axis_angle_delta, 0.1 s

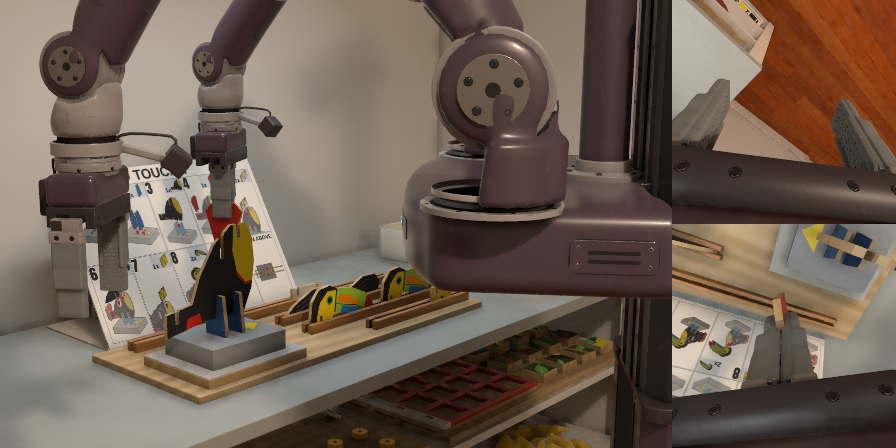R 465 -368 1006, -1 -1 -100, 11 99 -1, 5. L 452 174 1017, 0 0 -100, 0 100 0, 94. Base. Camera 73 1065 1267, 15 -97 -19, -99 -15 0

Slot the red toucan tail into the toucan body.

right position: 3.7 4.3 0.5; rotation: 0.01 -0.06 -1.00 7.5; gripper: 0.0
left position: 0.0 0.0 0.0; rotation: -0.99 -0.13 0.00 0.1
base: 0.0 0.0 0.0
